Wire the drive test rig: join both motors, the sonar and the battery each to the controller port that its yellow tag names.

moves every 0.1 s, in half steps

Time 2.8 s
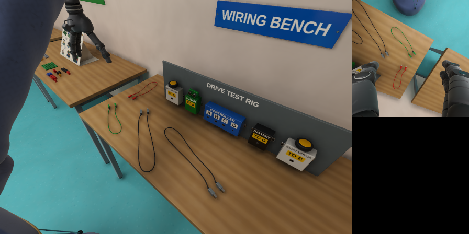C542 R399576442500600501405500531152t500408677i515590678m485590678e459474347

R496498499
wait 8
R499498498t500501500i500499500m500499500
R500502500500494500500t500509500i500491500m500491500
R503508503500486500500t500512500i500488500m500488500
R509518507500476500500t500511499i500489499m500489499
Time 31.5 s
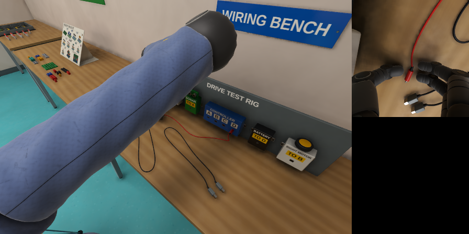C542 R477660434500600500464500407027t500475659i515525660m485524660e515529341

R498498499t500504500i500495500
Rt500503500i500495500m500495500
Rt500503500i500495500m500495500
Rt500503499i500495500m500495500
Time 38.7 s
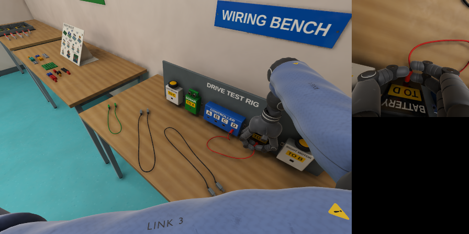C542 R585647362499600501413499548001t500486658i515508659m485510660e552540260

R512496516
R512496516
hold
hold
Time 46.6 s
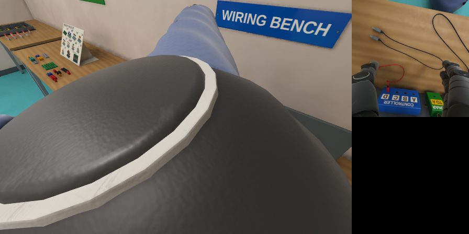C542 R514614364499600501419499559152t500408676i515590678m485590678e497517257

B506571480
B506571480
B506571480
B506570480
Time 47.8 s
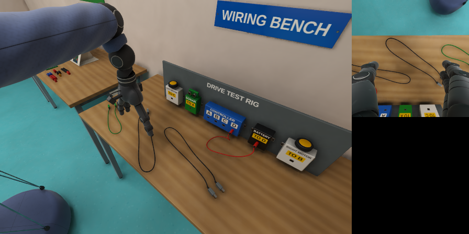C542 R457615374499600501429499571152t500408676i515590678m485590678e422517272

B502534491
B502526493
B502520494
B501513496
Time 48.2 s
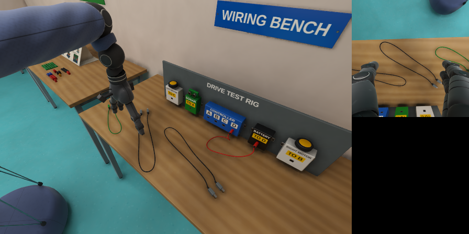C542 R450615376499600501431499572152t500408676i515590678m485590678e411517275

B500506498
hold
hold
hold
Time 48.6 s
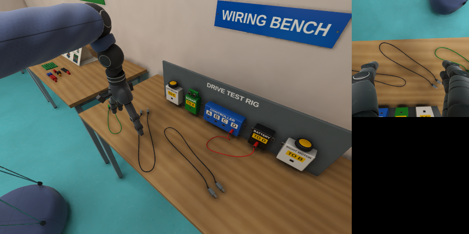C542 R449615376499600501431499572152t500408676i515590678m485590678e409517275

hold
R496498505502498499500t500503500i500497500m500498500
R498500508t500512500i500489500m500489500
R498504514507496498500t500512500i500488500m500488500
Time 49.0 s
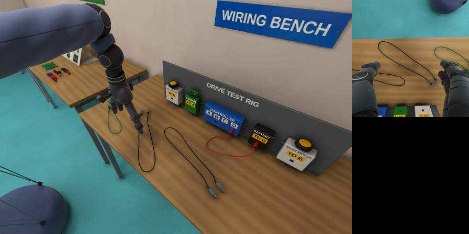C542 R449615377500600502430498572144t500416677i515582679m485583679e409517275

R500508523509492496500t500511500i500489500m500489500
R502512530514490496500t500508500i500489500m500490500
R502516538518488495500t500506500i500489500m500489500
R502520544521486493500t500505500i500489500m500489500
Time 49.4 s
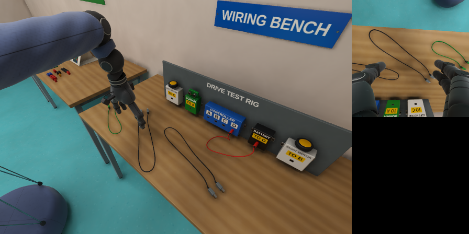C542 R450618384502599512425494566123t500426677i515570678m485571679e410521273

R505522549523486494500t500506500i500489500m500489500e505546483
R504522551524486495500t500507500i500489500m500489500e506554481
R504524551524484495500t500508500i500489500m500489500e504556478
R506522552526484495500t500509500i500489500m500489500e503554482
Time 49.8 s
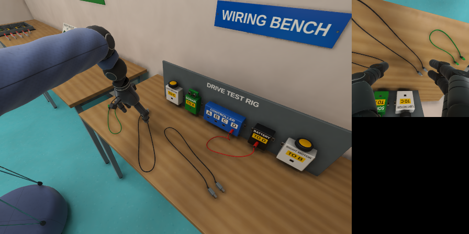C542 R451625397503595530417486554098t500435677i515555678m485556678e411530270

R506524552526486497500t500509500i500489500m500489500e502552484
R507524550526486497500t500509500i500488500m500489500e502546486
R506522552526484497500t500509500i500488500m500488500e502530494
R504522551526484497500t500509500i500488500m500488500
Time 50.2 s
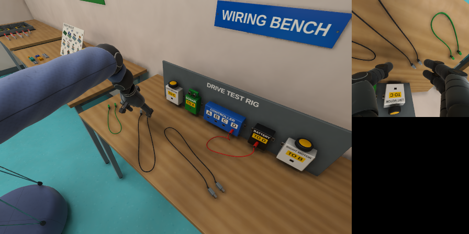C542 R453630409500589546411479541073t500446677i515541678m485542679e411538269

R504524551525484499500t500510500i500487500m500488500
R506524552527484499500t500511500i500487500m500487500
R506524552527486501500t500512500i500487500m500487500
R507524550525486501500t500512500i500487500m500487500
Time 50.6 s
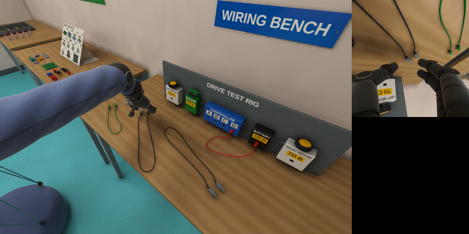C542 R455636421493579561407473526044t500460677i515526679m485527679e413542271

R507524550525484501500t500513499i500494499m500493499
R505522547524486503500t500513499i500494499m500493499
R504518543522488502500t500513500
R505514535518490501500t500511500i500497500
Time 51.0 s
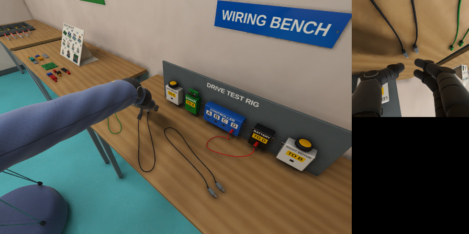C542 R456641432485569571406468511021t500475677i515519678m485519678e415546277

R503510526514492502500t500506498i500493498m500494498
R499506516510496501500t500502500i500499500m500499500
R499502510506498500500t500507498i500496499m500496499
Rt500515495i500491497m500490497
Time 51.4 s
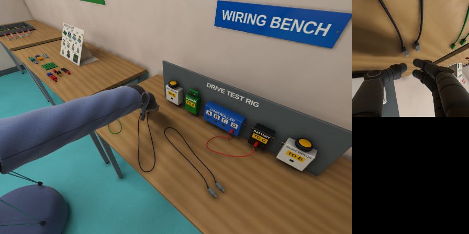C542 R457643435482564574406467506009t500483675i515514677m485515677e415549280

R498496501t500501500i500501500m500500501
Rt500495503i500505502m500505502
hold
R500498500
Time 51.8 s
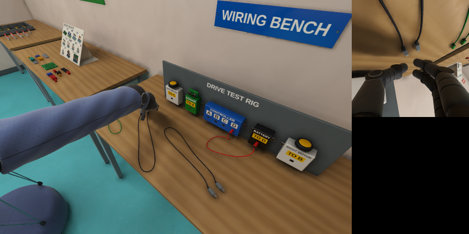C542 R457643435482564574406467506012t500482676i515516678m485517678e415549280

R501510502m500501500e503498518
R502524507500498500500t500499500e507504525
R502530507
R501532504
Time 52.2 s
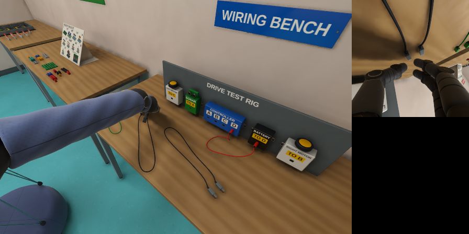C542 R458649437481564574406466505014t500481677i515517678m485517678e416550283

R500526500
R498518499
R496516499
R496514499
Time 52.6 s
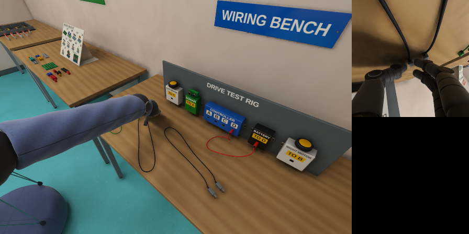C542 R458654437481564574406467505014t500481677i515517678m485517678e417552285

R496508499
R496504499
hold
hold
Rt500504500i500495500m500495500
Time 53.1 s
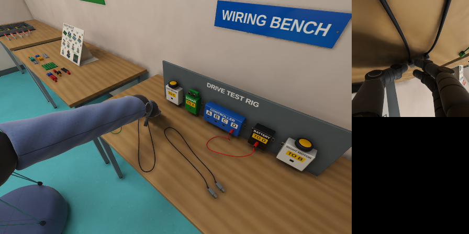C542 R458654437482564575406467505013t500482676i515517678m485517678e417552285

hold
Rt500504501i500495500m500495500
R496502499t500498501i500499500m500495500
Rm500495500
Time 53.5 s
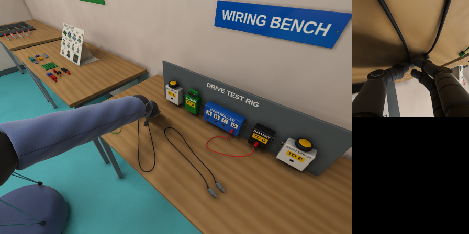C542 R458654437482564575406467505005t500486677i515515679m485512678e417553285

Rm500495500
Rt500507498i500494498m500497498
Rt500519492i500484494m500489494
Rt500529484i500475488m500481489
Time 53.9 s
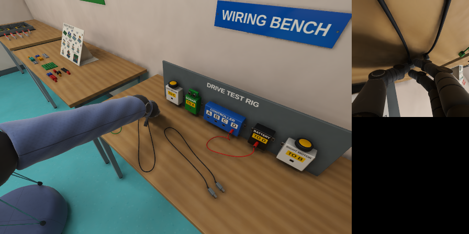C542 R458654437481564575406466505000t500490675i515515679m485503675e417553285

Rt500528483i500472486m500482490
Rt500526485i500470486
hold
Rm500487493
hold
R496498499
R496492499
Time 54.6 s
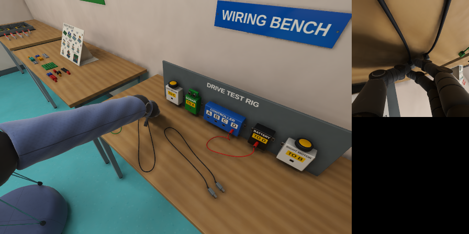C542 R458654437481564574406466505000t500491674i515515679m485500673e417553285

R499480498501502496500
R506466493502504494500t500520489i500473487m500490495
R519454485501508488500t500515493i500477490m500494498
R536446477502512478500t500510496i500481492m500498499e490484462
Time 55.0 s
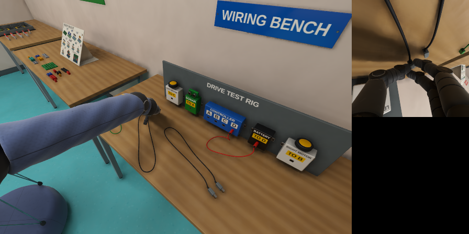C542 R460650436485564575405469507000t500491674i515515679m485500673e416551280

R551444469504518472500t500509497i500483493m500499500e487484452
R565446461504522466500
R571452456503526461500
R570458458501526459500t500512494i500482492m500497498
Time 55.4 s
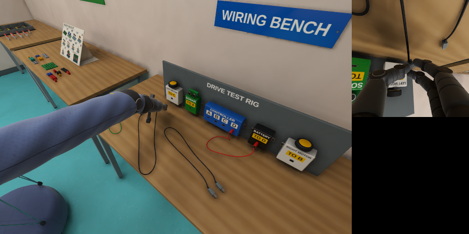C542 R473639428511563577403491521000t500489676i515515679m485501675e412549268

R572464458500526458500t500515493i500479491m500494497
R574468459498526458500t500518491i500477490m500492496
R574476459496528457500t500521489i500474488m500490495
R573486456493528459500t500523487i500472486m500488493e500504500
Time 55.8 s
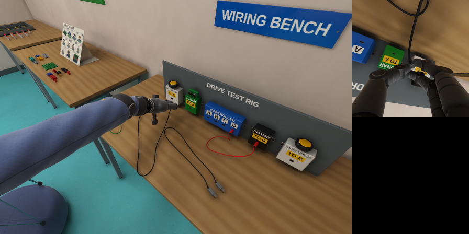C542 R493631418548553570412525542000t500490675i515515679m485500674e410551261

R572492458491528460500t500526485i500469484m500487492e505502512
R576496459489528459500e510506524
R576504459487528459500m500487493e515510535
R574514459484528460500e518512547
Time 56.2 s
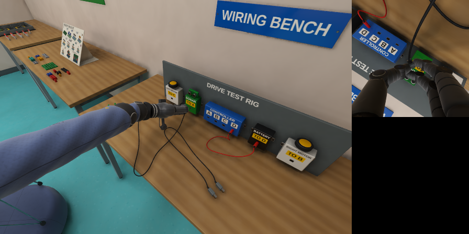C542 R511630408575540553434552554000t500491675i515515679m485499673e411551264

R576520459482528462500e522512562
R576526461480526461500e526512576
R571528462479526463500
R566530465482524468500e520546574
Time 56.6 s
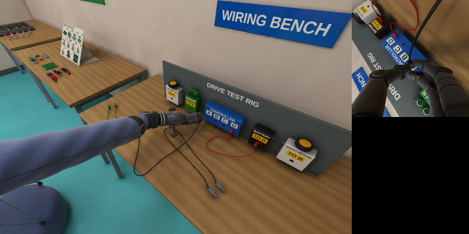C542 R529636398592523532462574555000t500491675i515515679m485499673e415554277

R551528473484520475500e511560557
R533520480488514482500
R515508492495508490500
Rt500523487i500470485m500489494
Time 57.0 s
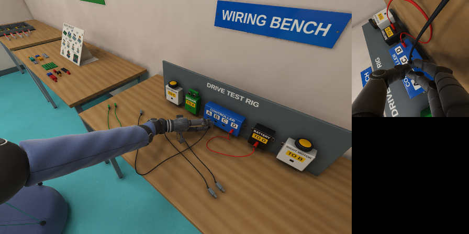C542 R537641394597513521478583552000t500491675i515515679m485499673e417561285

R498498499t500520489i500472486m500491495
R498496499501500498500t500515493i500476489m500495497
Rt500510496i500480492m500499500
Rt500509497i500481492m500499500
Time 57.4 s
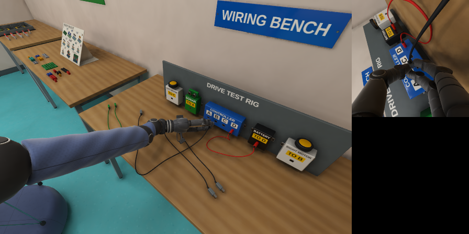C542 R538641394597512520479583552000t500490675i515515679m485500674e417562286

hold
R504498495
R517502486
R526504482
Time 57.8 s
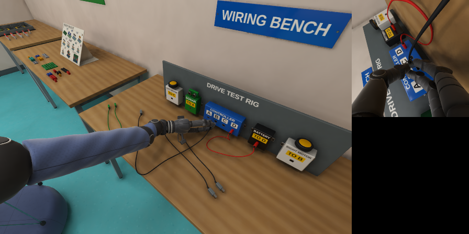C542 R539641392597512520479583552000t500489676i515515679m485501674e417562286

R526504482502500501500
R521502485
R518500487500502500500
R515498492
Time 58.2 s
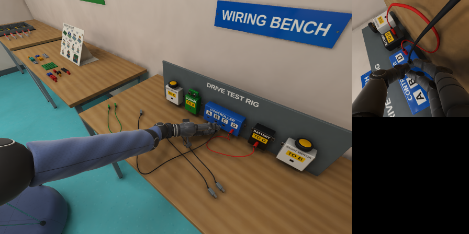C542 R545643389597513520479582553000t500489676i515515679m485501674e417563287

R511498497
R508496500
R507496506
R505496510
